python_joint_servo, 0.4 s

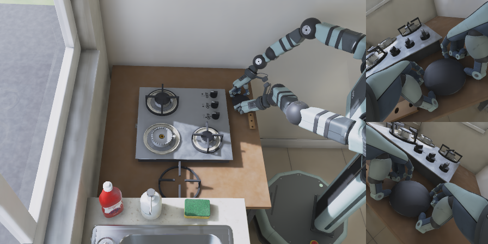R joints 82 29 22 63 -27 -16 -45, 539 -200 2, -18 35 -92, 87 49 1, 29, tips 9 12 90, 13 71 91, 6 37 59, -9 34 53. L joints 66 -21 63 48 47 46 13, 507 -137 0, 19 -33 -92, -87 -49 0, 30, tips 9 -11 90, 13 -70 91, 5 -37 62, -8 -34 56. Torso joints 826. Base. Camera 532 1035 1429, 13 -57 -81, -95 -31 6
right.servo_j([1.434, 0.504, 0.378, 1.096, -0.466, -0.288, -0.782])
right.gripper.move(0.029)
right.move_thumb(0.009, 0.012, 0.090)
right.move_index(0.013, 0.071, 0.091)
right.move_middle(0.006, 0.037, 0.059)
right.move_ring(-0.009, 0.034, 0.053)
left.servo_j([1.144, -0.362, 1.099, 0.837, 0.827, 0.809, 0.225])
left.gripper.move(0.030)
left.move_thumb(0.009, -0.011, 0.090)
left.move_index(0.013, -0.070, 0.091)
left.move_middle(0.005, -0.037, 0.062)
left.move_ring(-0.008, -0.034, 0.056)
torso.move(0.826)
base.move(0.000, 0.000, 0.000)

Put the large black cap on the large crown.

right.servo_j([1.442, 0.499, 0.374, 1.116, -0.466, -0.285, -0.786])
right.gripper.move(0.015)
right.move_thumb(0.013, 0.015, 0.090)
right.move_index(0.013, 0.064, 0.090)
right.move_middle(0.006, 0.037, 0.057)
right.move_ring(-0.009, 0.035, 0.051)
left.servo_j([1.139, -0.377, 1.100, 0.815, 0.821, 0.810, 0.221])
left.gripper.move(0.027)
left.move_thumb(0.021, -0.010, 0.089)
left.move_index(0.014, -0.064, 0.090)
left.move_middle(0.005, -0.037, 0.061)
left.move_ring(-0.008, -0.034, 0.055)
